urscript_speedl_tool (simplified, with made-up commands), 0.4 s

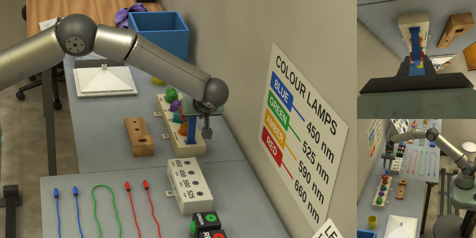R 100 864 1462, -15 71 69, -98 0 -21, 32. Base. Camera 1002, 3 52 86, 100 -6 0

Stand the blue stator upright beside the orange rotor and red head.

speedl(in_tool([-0.064, 0.094, -0.094, 0.00, 0.00, 0.00]), a=5)
rq_move(181)
set_base([0.000, 0.000, 0.000])
